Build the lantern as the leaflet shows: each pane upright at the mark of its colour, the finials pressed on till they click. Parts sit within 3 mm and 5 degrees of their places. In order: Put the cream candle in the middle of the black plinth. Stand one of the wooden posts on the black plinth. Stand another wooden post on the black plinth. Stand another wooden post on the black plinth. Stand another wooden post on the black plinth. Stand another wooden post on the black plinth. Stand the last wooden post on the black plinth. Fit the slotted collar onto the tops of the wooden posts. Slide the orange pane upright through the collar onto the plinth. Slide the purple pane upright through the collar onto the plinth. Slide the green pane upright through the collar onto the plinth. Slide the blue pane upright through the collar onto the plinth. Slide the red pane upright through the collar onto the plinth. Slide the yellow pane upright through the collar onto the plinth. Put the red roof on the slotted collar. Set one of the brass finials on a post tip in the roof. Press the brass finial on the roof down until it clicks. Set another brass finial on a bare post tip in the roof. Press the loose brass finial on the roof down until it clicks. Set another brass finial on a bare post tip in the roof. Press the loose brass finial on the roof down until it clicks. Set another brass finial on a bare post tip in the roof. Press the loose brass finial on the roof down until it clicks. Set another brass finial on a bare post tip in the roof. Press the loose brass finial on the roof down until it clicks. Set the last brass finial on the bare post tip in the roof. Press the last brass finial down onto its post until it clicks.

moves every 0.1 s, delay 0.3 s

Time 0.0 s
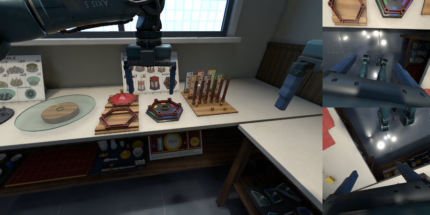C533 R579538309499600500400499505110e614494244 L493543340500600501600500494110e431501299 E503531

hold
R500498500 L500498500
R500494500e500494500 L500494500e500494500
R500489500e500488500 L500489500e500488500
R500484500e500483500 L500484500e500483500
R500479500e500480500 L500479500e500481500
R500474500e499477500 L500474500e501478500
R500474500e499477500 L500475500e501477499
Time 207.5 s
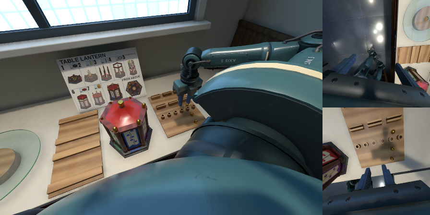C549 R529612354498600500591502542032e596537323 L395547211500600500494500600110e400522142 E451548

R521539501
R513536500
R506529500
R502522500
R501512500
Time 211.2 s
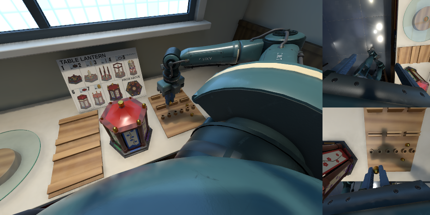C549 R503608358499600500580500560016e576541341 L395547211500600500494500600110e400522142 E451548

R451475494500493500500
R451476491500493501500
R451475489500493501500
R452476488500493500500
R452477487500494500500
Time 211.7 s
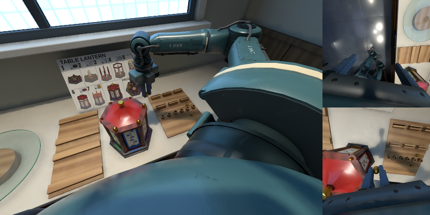C549 R477594355499600500571501570016e553539352 L395547211500600500494500600110e400522142 E451548

R452481486500494501500
R453487487500495501500
R462501489500495500500
R473514492501496500500
R486521496e486504498
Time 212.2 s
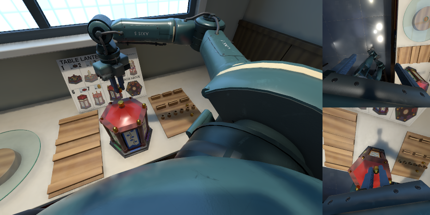C549 R452583347499600500563501578016e528535354 L395547211500600500494500600110e400522142 E451548

R496520499
R500512500
hold
hold
hold
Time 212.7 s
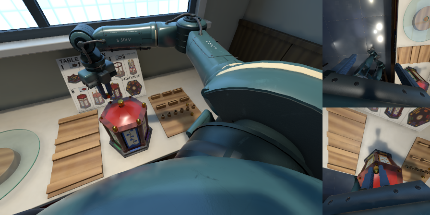C549 R444590345499600501560500580016e520536353 L395546211500600500494500600110e400522143 E451548

R500501500
R500502500499500500500
R500504500
R500505500
R500506500
R500506500
R500506500
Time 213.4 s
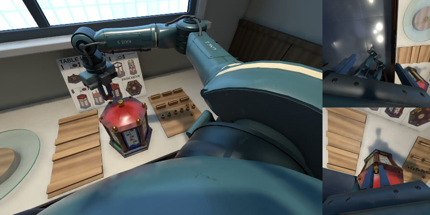C549 R444592345499600500560501580016e520537353 L395546211500600500494500600110e400522143 E451548

R500505500
R500505500
R500506500
R500506500
R500506500
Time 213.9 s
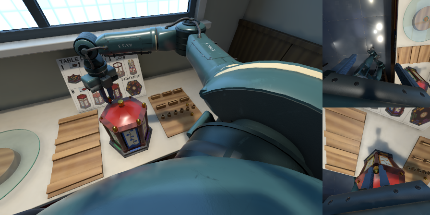C549 R444595345499600500560501580016e520538353 L395546211500600500494500600110e400522143 E451548

R500504500
hold
hold
R500501499500500500510
R500501499500500500509
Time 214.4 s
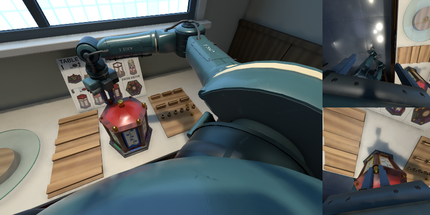C549 R444597345499600500560501580016e520539353 L395546211500600500494500600110e400522143 E451548

R500500500
hold
R500496500
R500491500
R501488502
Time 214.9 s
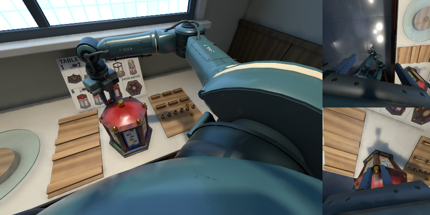C549 R444597345499600500560501580025e520539353 L395546211500600500494500600110e400522143 E451548

R503488504
R505491507
R507496509
R506501507
R503505503
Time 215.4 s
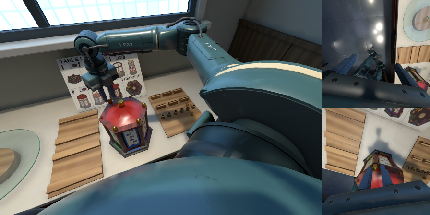C549 R445592346498600500560501580025e522537354 L395546211500600500494500600110e400522143 E451548

R500507501
R500507500
R501508500
R501510501
R501511501
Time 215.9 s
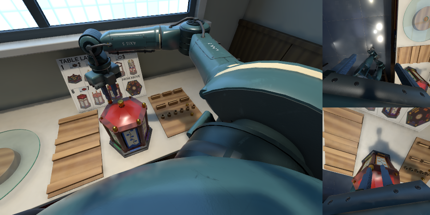C549 R447593348498600500560502580025e523538354 L395546211500600500494500600110e399522143 E451548

hold
hold
R502499501500500498507
R504488501
R512476503
R524472504
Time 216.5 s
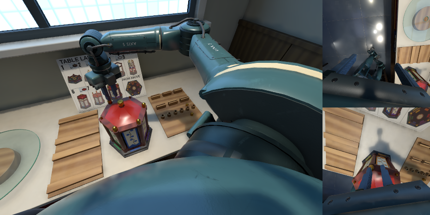C549 R446593348497600499560502580025e523538354 L395546211500600500494500600110e399522143 E451548

R539486507
R548503510500501500500
R552515511e552503496
R551520510
R550524509500501499500
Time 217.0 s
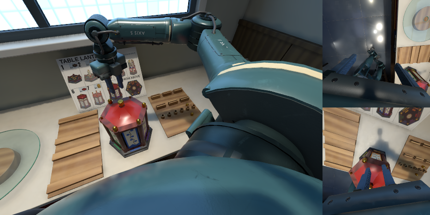C549 R459585351499600500560501580032e538536354 L395546211500600500494500600110e400522143 E451548

R549526509
R548526509
R548526509
R548526509500501500500
R549527510
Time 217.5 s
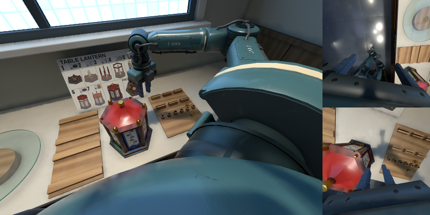C549 R485598356499600500562501579032e564540348 L395547211500600500494500600110e400522142 E451548

R549527510501501500500
R548526510
R548527509
R547528509500501499500
R545530508
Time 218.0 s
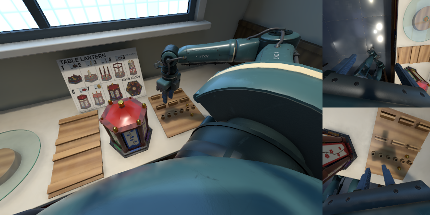C549 R511612362498600500563501578032e583540337 L395547211500600500494500600110e400522142 E451548

R541531508
R534530506
R526529505
R516525503
R508521501
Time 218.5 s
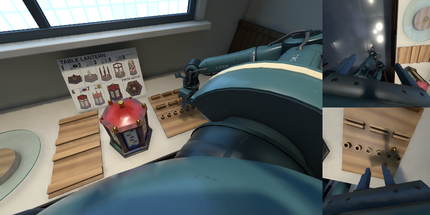C549 R533628367499600500563501577032e590538330 L395547211500600500494500600110e400522142 E451548

R503512500
hold
hold
hold
R502507499501501500500
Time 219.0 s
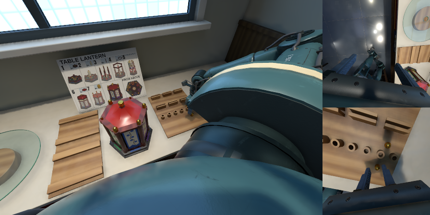C549 R539639368499600500563501577032e589538331 L395547211500600500494500600110e400522142 E451548

R505514497
R504516497500501500500
R502514498
R500508500
R500503500
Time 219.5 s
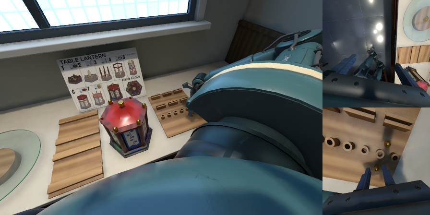C549 R541643367498600500565501576032e588539332 L395547211500600500494500600110e400522142 E451548

hold
hold
R500500500500500500468
hold
hold
hold
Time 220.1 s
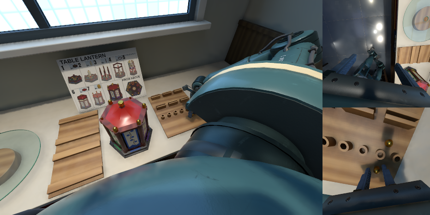C549 R541645367498600500565501576032e587539333 L395547211500600500494500600110e400522142 E451548

hold
hold
R500498500
R500489500
R498478500500499500500e511498489 Le500500500
R491469499500493500500
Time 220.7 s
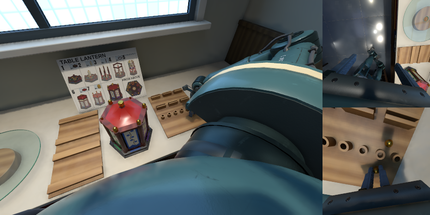C549 R541645367498600500565501576016e587539333 L395547211500600500494500600110e400522142 E451548

R481465497500487500500
R473468495499483500500
R468473495499482500500
R466477495500481500500
R467478495500481500500
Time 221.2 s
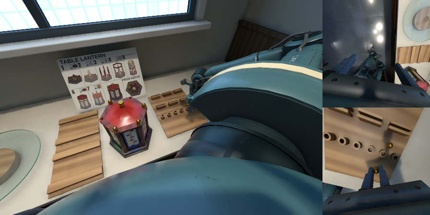C549 R536631366498600501554500584016e591538329 L395547211500600500494500600110e400522142 E451548

R468480494500481500500
R468480495500482500500
R469481495500482500500
R470481495499481500500
R470481495499481500500
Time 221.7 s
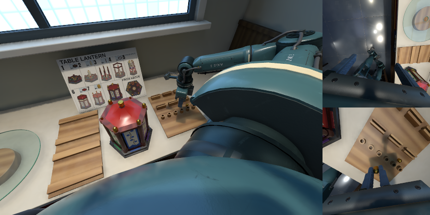C549 R519619363499600501522500598016e585539335 L395547211500600500494500600110e400522142 E451548

R470481495500481500500
R470481495500481500500
R470481495500481500500
R470481495500482500500e477498514
R470480496500482501500e477495514
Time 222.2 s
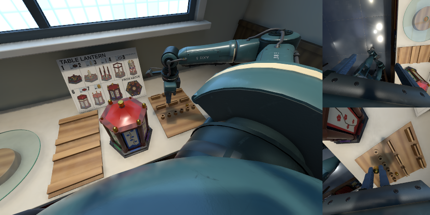C549 R503609360499600500487500599016e575541342 L395547211500600500494500600110e400522142 E451548

R470480496500481501500
R470480495500481500500
R468480494500481500500
R467479495500481500500
R466478494500481500500
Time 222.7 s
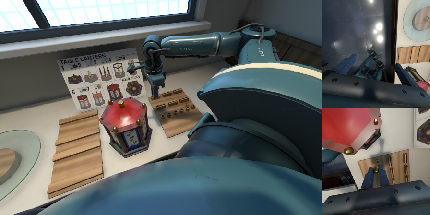C549 R488598357499600500454499589016e562539349 L395547211500600500494500600110e400522142 E451548

R464479494500482501500
R465488494500483501500
R470498495500486500500
R482509497500492500500
R494516499
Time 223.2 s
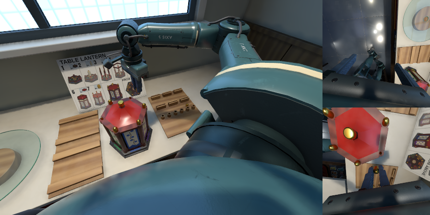C549 R470587354498600500427499568016e545537354 L395547211500600500494500600110e400522142 E451548

R500513500500499501500
hold
hold
hold
R501501501
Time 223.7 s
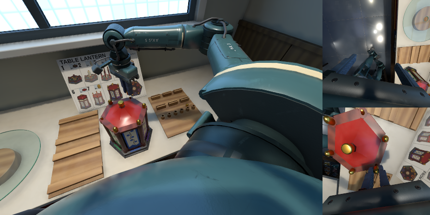C549 R463592353498600500420499560016e540539354 L395547211500600500494500600110e400522142 E451548

R502502501500500499500
R502504501
R501505500
R501506500
R500506500
R500505500
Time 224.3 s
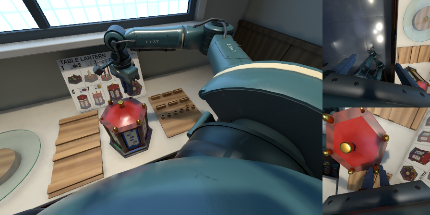C549 R464593353499600500420499560016e540539354 L395547211500600500494500600110e400522142 E451548

R500505500
R500506500
R500506500
R500506500
R500506500
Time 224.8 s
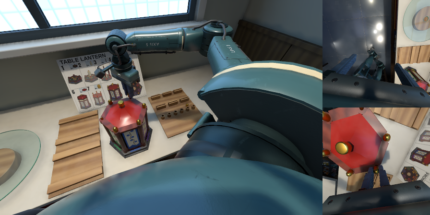C549 R464596353499600500420499560016e540540354 L395547211500600500494500600110e400522142 E451548

R500504500
hold
hold
hold
hold
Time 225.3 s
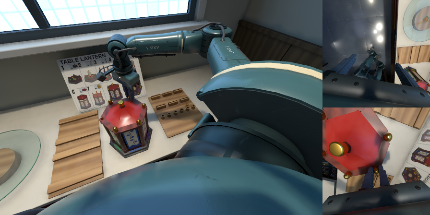C549 R464598353499600500420499560016e540541354 L395547211500600500494500600110e400522142 E451548

hold
hold
hold
R500500500500500500510
R500500500500500500509
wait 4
R500499500
R500494500
R501489499
R503488497
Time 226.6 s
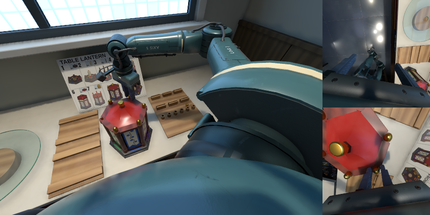C549 R464598353499600500420499560025e540541354 L395547211500600500494500600110e400522142 E451548

R506490496
R507494495
R507498494
R505503496
R502506499
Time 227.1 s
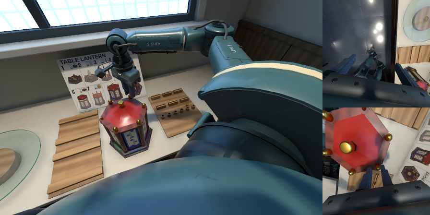C549 R466593352499600500420499560025e543539354 L395547211500600500494500600110e400522142 E451548

R500507500
R500508500
R501510500
R501511500
hold
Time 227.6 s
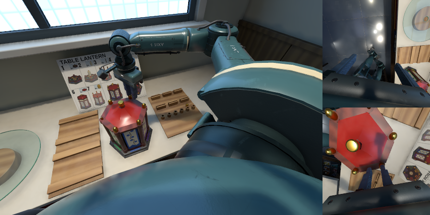C549 R467594351498600500420498560025e544540354 L395547211500600500494500600110e400522143 E451548

R502510499
hold
hold
hold
R502499500499501498507
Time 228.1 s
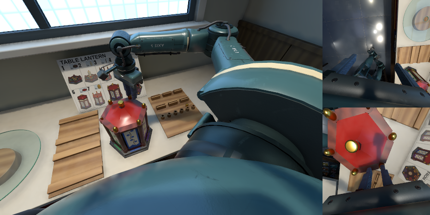C549 R467595351497600501420497560025e544540354 L395547211500600500494500600110e400522143 E451548

R504489501499503498500
R512489507499509499500
R523498511499516499500
R527509513499519499500
R526514513500519500500
R524517512500519500500
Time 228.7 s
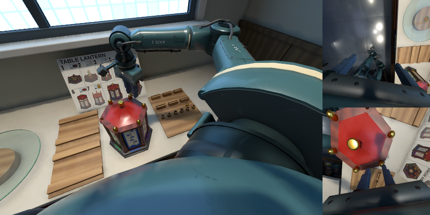C549 R471592352499600500426499567032e549539353 L395547211500600500494500600110e400522142 E451548

R523517511500519499500
R522516510500519499500
R522515510500518500500
R521515510500518500500
R521515511501519500500
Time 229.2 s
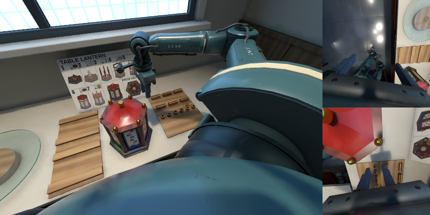C549 R483600359500600500454500589032e560541350 L395547211500600500494500600110e400522142 E451548

R520515510500519500500
R520515510500519500500
R520515510500519499500
R520515509500519499500
R520514510500519500500
